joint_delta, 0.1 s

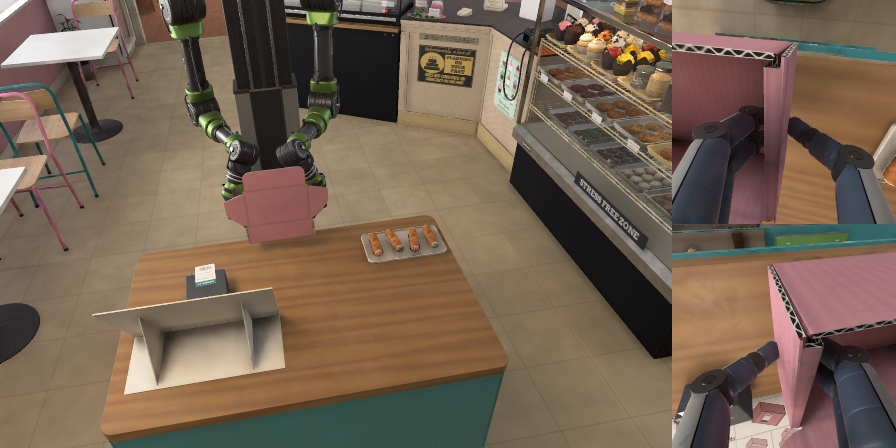R joints -24 -10 103 -34 -87 -62, 451 -115 108, 33 21 -92, -8 98 19, 3, tips 0 -11 144, 12 9 146, -12 9 146. L joints -25 0 95 -32 -103 -68, 450 98 109, 10 -14 -99, 1 99 -14, 3, tips 0 10 144, 12 -11 145, -12 -10 146. Torso joints 781. Base. Camera 1808 10 1123, -78 10 -62, 16 99 -4

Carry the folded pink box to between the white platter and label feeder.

R500510487500503501497t500523488i500476487m500476486 L508506489500508496497t500476487i500524487m500526485
